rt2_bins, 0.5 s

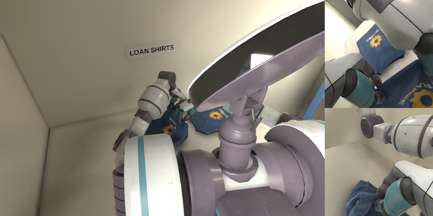R 664 -34 160, -4 23 -97, -20 95 24, 1, tips 19 50 152, 26 70 154, 5 72 153. L 804 -9 159, 11 26 -96, -24 94 23, 2, tips 22 -49 152, 30 -71 154, 5 -70 153. Base. Camera -206 192 959, 78 -9 -62, -12 -99 -1

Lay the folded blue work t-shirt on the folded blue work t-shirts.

0 136 96 99 135 129 128 254 128 128 128 128 128 128 128 128 128 135 96 99 136 130 130 255 128 128 128 128 128 128 128 128 128 128 128 128
